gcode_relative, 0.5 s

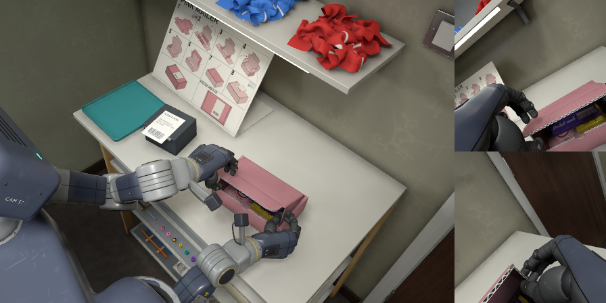R 519 -198 88, 85 38 -37, 41 -91 1, 0, tips 14 39 124, 23 54 125, 6 53 125, -11 43 56, -22 41 51. L 454 -53 181, 35 -4 -94, -94 -8 -34, 29, tips 15 -25 124, 24 -69 126, 6 -69 125, -10 -41 66, -21 -39 60. Base. Camera 14 -400 925, 52 40 -76, 65 -76 4

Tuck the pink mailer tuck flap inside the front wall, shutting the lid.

T1 G91 G1 X0.1 Y-0.3 Z-0.1
T1 M100 (middle) -0.2 2.0 0.1
T2 G91 G1 X2.5 Y-30.1 Z-24.9 A3.1 B0.7 C-1.9 S28.8
